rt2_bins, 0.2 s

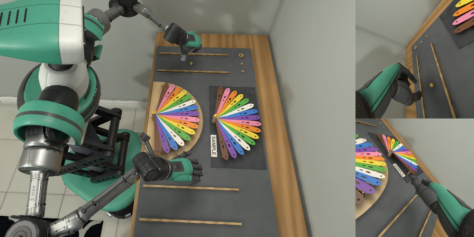R 470 -280 925, -1 0 -100, 94 34 -1, 0, tips 65 96 80, 23 80 105, 4 84 111, -14 79 106, -32 69 91. L 503 326 908, -13 35 -93, -93 -36 0, 13, tips 15 -26 124, 15 -65 125, 6 -44 73, -10 -40 65, -21 -39 59. Base. Camera 478 -575 1768, -2 52 -85, 100 3 -1

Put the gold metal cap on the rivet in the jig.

0 128 128 128 128 128 128 255 128 128 128 128 128 128 128 128 128 128 128 128 128 128 128 131 132 125 140 133 138 222 128 128 128 128 126 128 128 128 129 128 128 128 128 128 129 128 128 128
